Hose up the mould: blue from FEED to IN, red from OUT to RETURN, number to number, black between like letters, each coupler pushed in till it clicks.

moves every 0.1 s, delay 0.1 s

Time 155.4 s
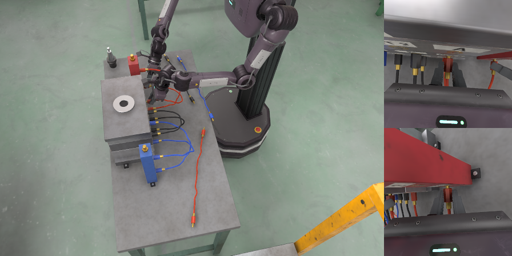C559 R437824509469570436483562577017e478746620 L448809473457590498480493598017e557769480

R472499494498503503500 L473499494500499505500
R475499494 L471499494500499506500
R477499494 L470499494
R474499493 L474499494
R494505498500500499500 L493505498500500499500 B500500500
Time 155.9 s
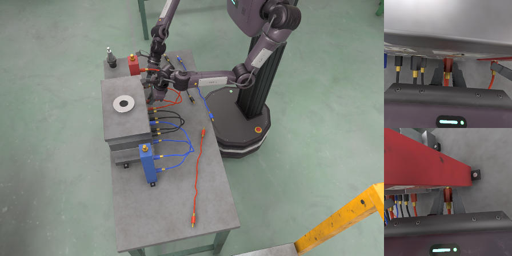C559 R436824509468571437483562577017e478747618 L447809472457590497480493598017e554767479

R495505499
hold
hold
hold
R501505500 L498506500501500501500
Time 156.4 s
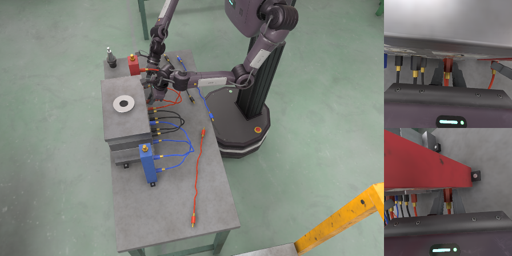C559 R436824509468570436483562577017e478747619 L447809472458591497480494598017e555768479

R507505501 L503506501501499502500
R508505501500500498500 L505505502501500501500
R508505502
R508505502
hold
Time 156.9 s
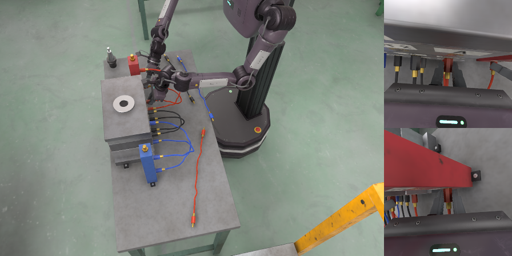C559 R436824508467569436484563576017e479747621 L447809472455589498479492597017e558770480

hold
R509505502501499498522 L505505502500500499522
hold
hold
hold
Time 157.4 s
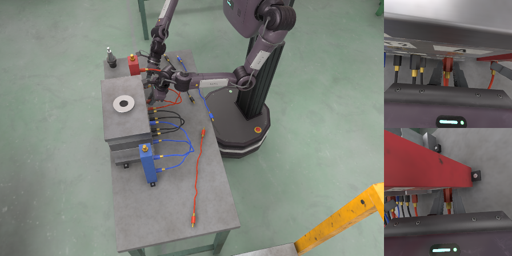C559 R436824508467569435484563576017e480747621 L448810473456590498479492598028e559770480

hold
R501499500
R502497502500501501500 L503496499500500502500
R505491507500504504500 L507490500499500505500
R509483515499505506500 L512484501499499507500
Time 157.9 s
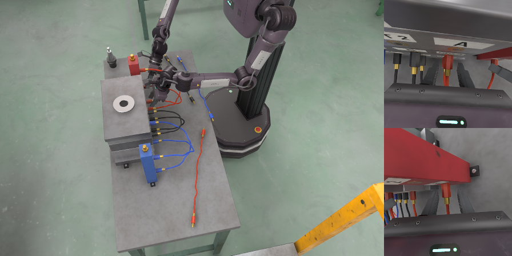C559 R438825510467570436484562577039e480747622 L449809473454589497479492597039e560770480

R511474522499504506500e504487526 L515479502499499507500
R510468526499504504500e503481529 L515479502499499506500
R508466527500503502500 L514483502
R507473526502504501500 L516488503500495499500
R507484524504508501500 L519492505501488496500
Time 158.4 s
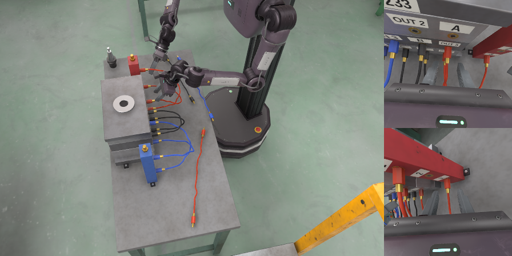C559 R443809523457566439486562577039e483739636 L456800474446584495478492597039e570773481

R509497523506514501500 L524496508502482494497
R509508521509519502500 L529500510502476494500
R511514520511521501500 L532504512503473494500
R512515521512521499500 L533506512503472495500
R512513523511521498500 L534507513503471496500
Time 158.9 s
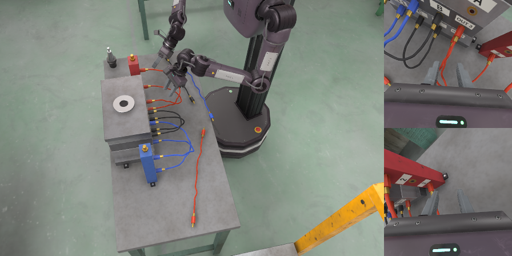C559 R447811535441573466511549587039e486740639 L471799480461590479439492579036e577774479

R512512524511521497500 L535507514503470497500
R513512526510521496500 L536507515502470499497
R513512527510520495500 L537509515502470500500
R512512528509520493500 L535512515502470500500e501497492
R512512529507520492500 L532514515501470501500e498498496
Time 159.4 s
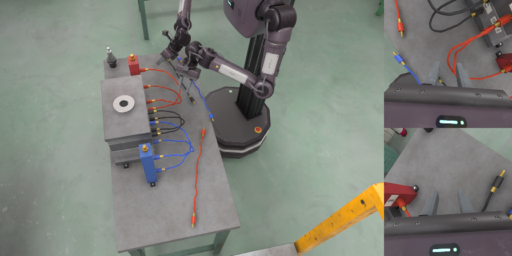C559 R453818550441581505548529583039e492751635 L490804488480592466406491533033e581771469

R512512531506519491500 L527519514500469502500
R512511531505519490500 L522524514499469503500
R511511531504519489500 L515528513499470503496
R511511531503519488500 L507533512498471504500
R510509528502516490500 L500532510497475504500
